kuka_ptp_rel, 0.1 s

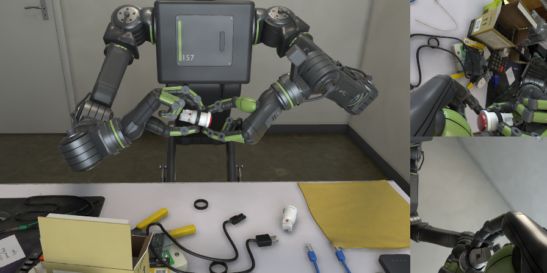R joints 44 15 -21 67 -43 86 79, 495 -29 241, 0 97 -22, -40 21 89, 26, tips 15 25 124, 23 66 125, 6 67 125, -10 40 60, -21 40 54. L joints 59 33 -47 93 97 -68 90, 498 1 234, -36 -92 -14, -65 14 75, 15, tips 16 -25 124, 16 -66 125, 7 -45 63, -10 -43 56, -22 -42 51. Torso joints 355. Camera 1144 -31 499, -91 3 -42, 3 100 1

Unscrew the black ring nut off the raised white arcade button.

R: PTP_REL {A1 2.64, A2 -0.59, A3 -0.72, A4 -2.65, A5 -1.61, A6 4.48, A7 -6.80}
R: GRIP(11.6)
R: SET_thumb({thumb_x 0.1, thumb_y -1.2, thumb_z 0.5})
R: SET_index({index_x 1.0, index_y 1.3, index_z 0.6})
R: SET_little({little_x -0.1, little_y 0.6, little_z -1.4})
L: PTP_REL {A1 1.36, A2 -2.44, A3 -0.40, A4 -6.10, A5 4.31, A6 -5.36, A7 1.21}
L: GRIP(0.2)
